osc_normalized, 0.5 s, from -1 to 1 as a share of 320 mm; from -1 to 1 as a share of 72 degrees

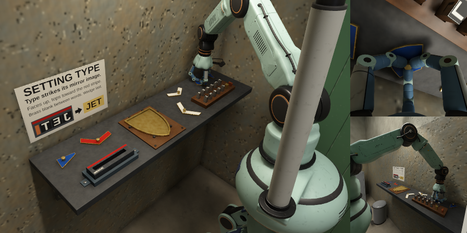R 480 -326 9, -1 0 -100, 7 100 0, 7, tips 0 -12 131, 9 6 132, -11 5 132. Base. Camera -118 738 691, 45 -66 -60, -79 -61 8

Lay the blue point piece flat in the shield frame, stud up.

[-0.041, 0.193, 0.173, 0.000, -0.002, -0.139, 0.92, 0.000, 0.013, -0.011, -0.012, -0.006, -0.020, 0.014, -0.006, -0.020, 0.000, 0.000, 0.000]
